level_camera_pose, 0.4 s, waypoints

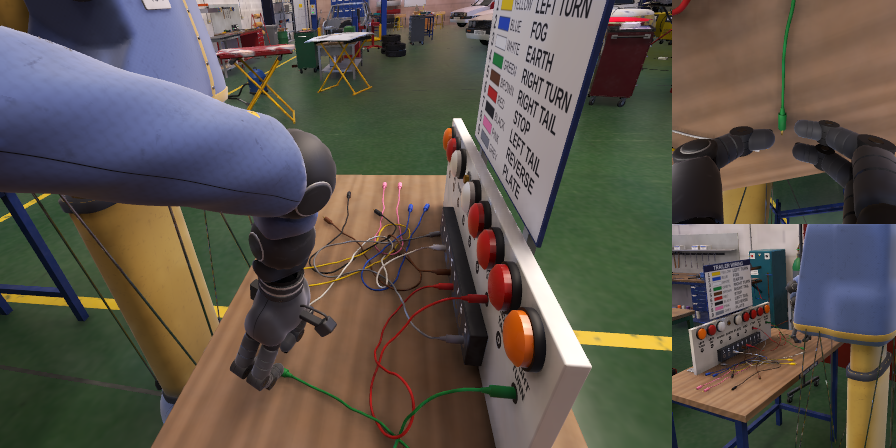R -126 490 381, -18 98 11, -51 0 -86, 21, tips 0 -22 159, 15 21 160, -15 21 160. Base. Camera 538, -3 53 85, 100 6 0
R469622345482598511449500414021t500500500i500500500m500500500 B500500500

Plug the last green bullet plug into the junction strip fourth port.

R471634344481598511453501412021i500500502
